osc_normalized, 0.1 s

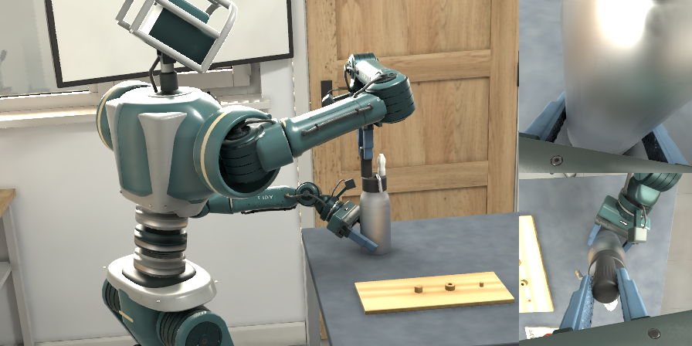R 491 -107 258, 0 0 -100, 40 92 0, 27. L 511 -122 27, 38 -78 -49, -90 -43 0, 74. Base. Camera -828 -1469 822, 56 77 -30, 79 -61 -6

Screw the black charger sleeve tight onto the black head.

[0.000, 0.000, 0.000, 0.000, -0.002, -0.330, 0.66, 0.000, 0.000, 0.000, 0.000, 0.000, 0.000, -0.17, 0.000, 0.000, 0.000]
